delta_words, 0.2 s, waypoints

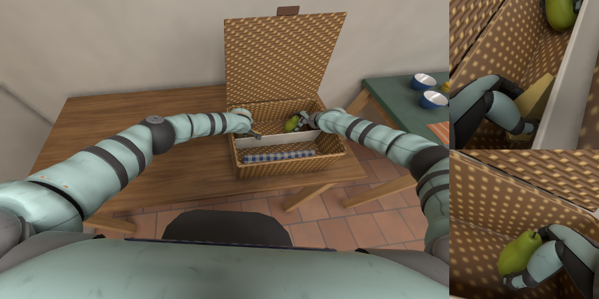R 311 606 495, -37 93 5, 13 0 99, 55, tips 15 5 104, 18 72 105, 4 74 105. L 101 622 465, 1 100 -1, -39 -1 -92, 34, tips 13 -15 105, 18 -60 105, 3 -63 106. Base. Camera 652, 0 86 52, 100 0 0

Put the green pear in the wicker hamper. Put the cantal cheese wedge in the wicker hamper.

R right 1 down 3 near 1 tipaway 0 close 15t497513500i499491499m500496500 L right 1 close 15t501487498i500508498m500505499 B500500500
